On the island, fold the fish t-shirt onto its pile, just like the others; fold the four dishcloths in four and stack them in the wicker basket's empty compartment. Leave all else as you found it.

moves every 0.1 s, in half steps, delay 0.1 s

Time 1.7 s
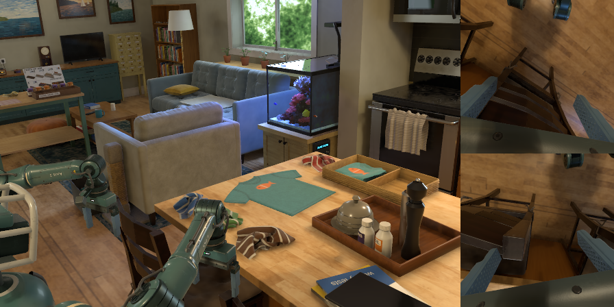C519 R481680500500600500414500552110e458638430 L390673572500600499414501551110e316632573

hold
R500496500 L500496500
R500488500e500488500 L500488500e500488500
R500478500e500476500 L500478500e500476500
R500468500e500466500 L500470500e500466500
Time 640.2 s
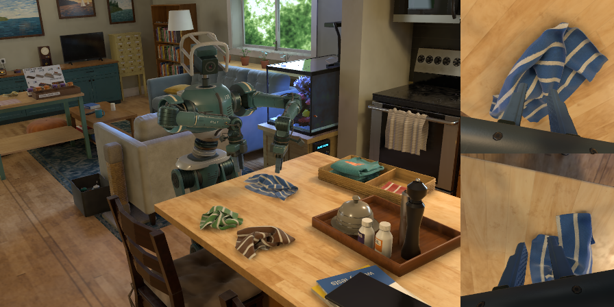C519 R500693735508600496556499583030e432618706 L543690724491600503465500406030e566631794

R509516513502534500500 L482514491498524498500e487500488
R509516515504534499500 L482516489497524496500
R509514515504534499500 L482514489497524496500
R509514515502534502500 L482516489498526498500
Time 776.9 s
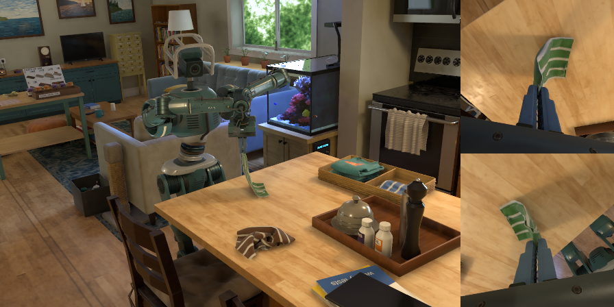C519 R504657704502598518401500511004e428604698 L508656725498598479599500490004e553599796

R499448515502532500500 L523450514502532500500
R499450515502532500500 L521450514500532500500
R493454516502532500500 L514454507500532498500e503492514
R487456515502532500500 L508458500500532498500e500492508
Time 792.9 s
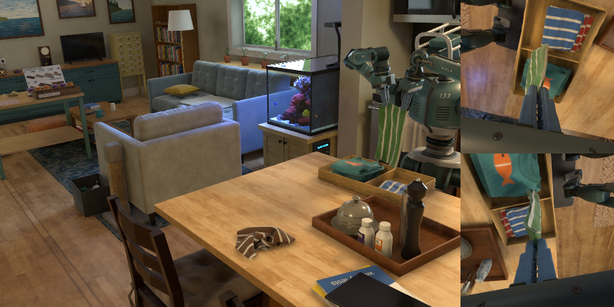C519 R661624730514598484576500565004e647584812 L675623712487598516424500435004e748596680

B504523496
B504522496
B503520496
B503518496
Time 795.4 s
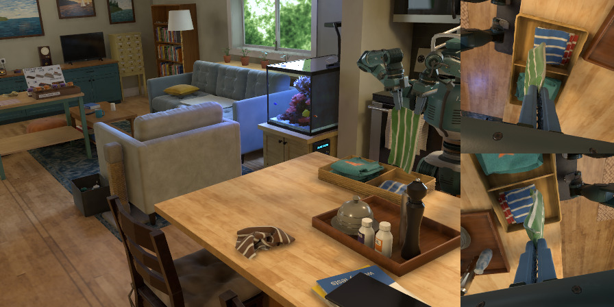C519 R666624712513598484577500563004e657586793 L680623694487598517422500437004e752597664

R472502463 L475498468
R472500463500498500500e510508459 L475498468498498500500
R472500461e514508458 L477500466
R472502461e514512457 L477500466
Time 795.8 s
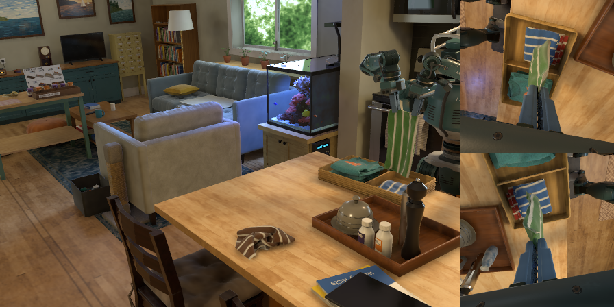C519 R659624703514598484576500565004e659588783 L674622687487598516423500436004e749598665

R472502463498500500500e514516457 L475498466500498500500
R473502465e516516456 L475498468
R479510474500500500500e510516466 L481508477
R485518485e500512482 L487518486
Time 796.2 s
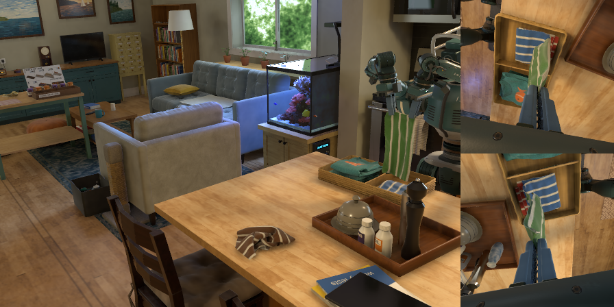C519 R653625695514598484576500565004e662592774 L669622679487598516424500435004e745599668

R488522490 L488522490
R488522490 L488522490
R487522488 L488522490
R487524488 L488524490
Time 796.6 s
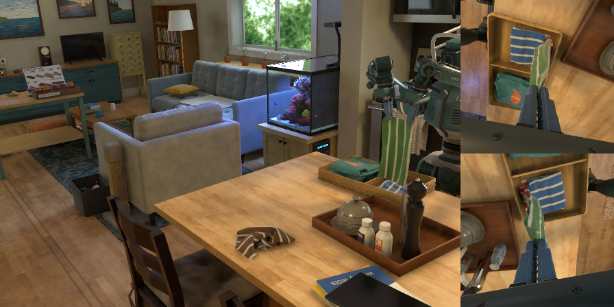C519 R650630693514598484576500565004e661595772 L666627677486598516424500435004e743601668

R487522488 L488522490
R487522488 L488520490
R488522490 L488522490
R488522490 L490522492
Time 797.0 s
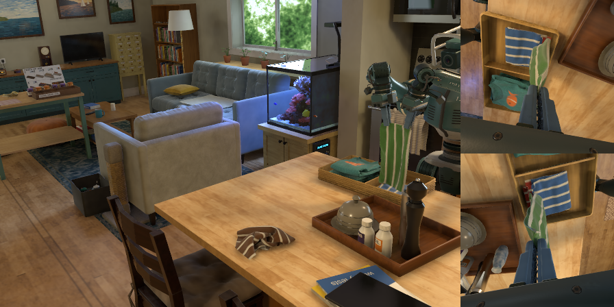C519 R648635690513598484576500565004e661598769 L664632675486598516424500435004e741604667

R493512493 L493512495
hold
hold
hold
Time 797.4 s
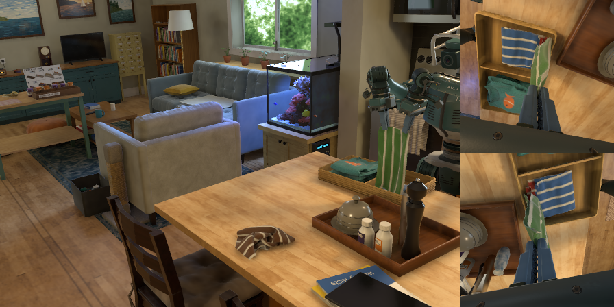C519 R646637689513598484576500565004e661599768 L662634674486598516424500435004e741605668

hold
hold
hold
hold
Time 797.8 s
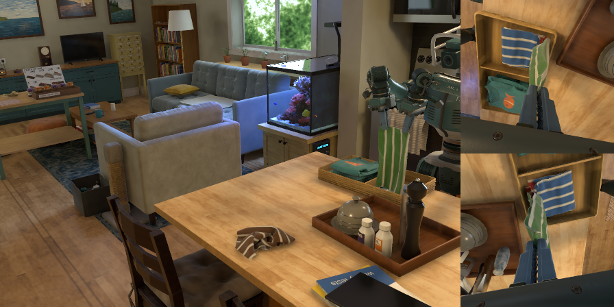C519 R646637689513598484576500565004e661599768 L662634674486598516424500435004e741605668

hold
hold
hold
hold
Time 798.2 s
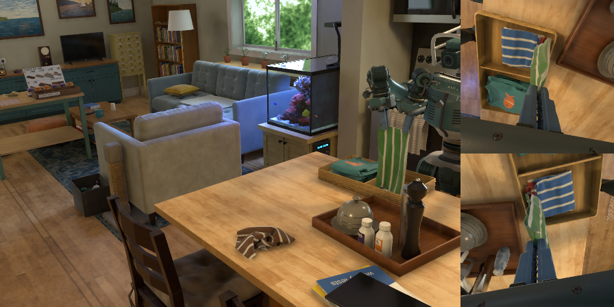C519 R646637689513598484576500565004e661599768 L662634674486598516424500435004e741605668

hold
hold
hold
hold
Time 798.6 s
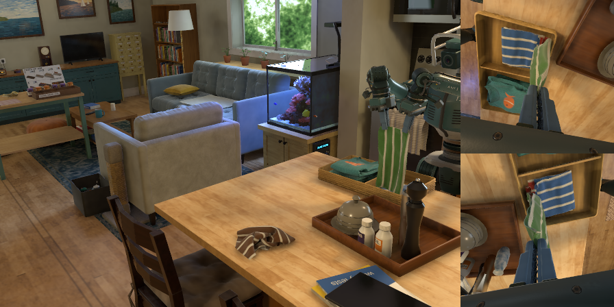C519 R646637689513598484576500565004e661599768 L662634674486598516424500435004e741605668

hold
hold
hold
hold
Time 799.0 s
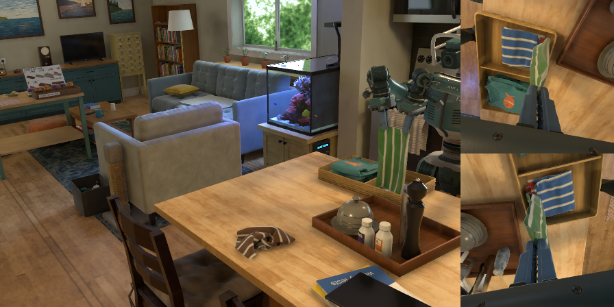C519 R646637689513598484576500565004e661599768 L662634674486598516424500435004e741605668

hold
hold
hold
hold
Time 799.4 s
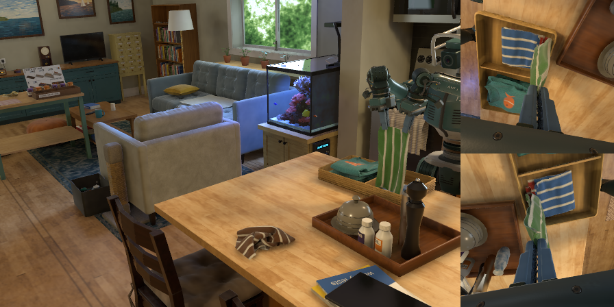C519 R646637689513598484576500565004e661599768 L662634674486598516424500435004e741605668

hold
hold
hold
hold
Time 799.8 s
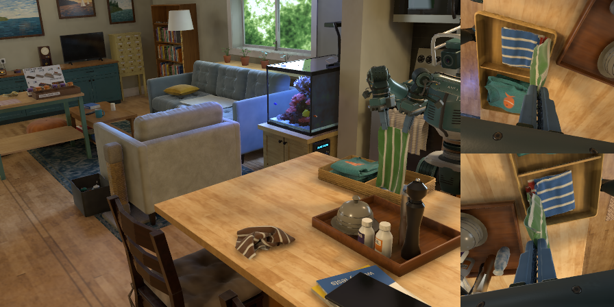C519 R646637689513598484576500565004e661599768 L662634674486598516424500435004e741605668

hold
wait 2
R502508502498500500500 L502508502
R505516503498500502500 L505516503498500502500e514500489
R505518505498500502500 L505518505
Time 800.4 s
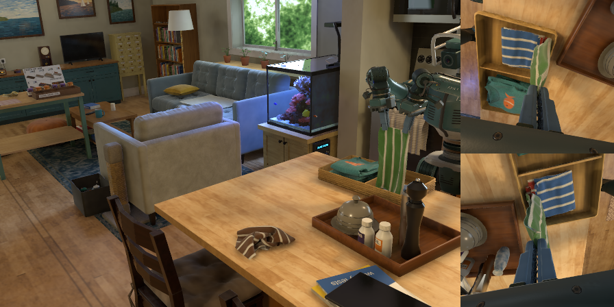C519 R647639690513598484576501565004e660599770 L663636674486598515424499435004e742605666

R505516505498500502500 L507516505498500502500
R505516505498500502500e491494518 L505516503498500502500
R507518507e494492520 L505518505498500502500
R514520511496500503500 L512522510498500502500
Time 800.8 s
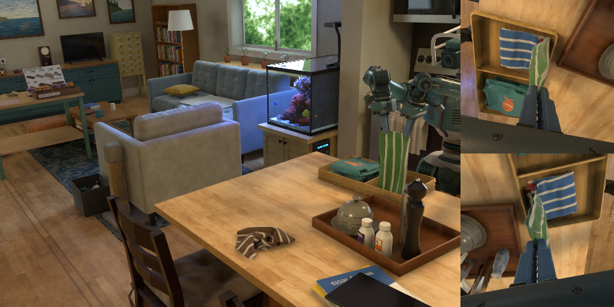C519 R648643691511598483576503565004e658598773 L664640675484598514424497435004e745606664

R520524518 L520524517498502502500
R523524522498500502500 L524524520498500502500
R525524522498500502500 L522524520498500502500
R525524522 L522524520498500502500
